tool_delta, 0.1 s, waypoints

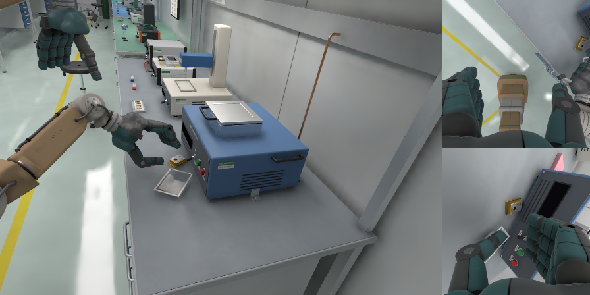R -140 492 756, 71 63 33, 38 -72 58, 46, tips 0 -37 180, 43 35 183, 14 35 183, -14 35 183, -43 35 183. L -457 286 890, 0 100 0, 90 0 -43, 156, tips 0 97 180, 43 -93 183, 14 -93 183, -14 -93 183, -43 -93 183. Camera 1388, 6 52 85, 99 -11 0

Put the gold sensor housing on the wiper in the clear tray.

R512508504490507546501t500500500i500500500m500500500r500500500l500500500 L500500500500500500500
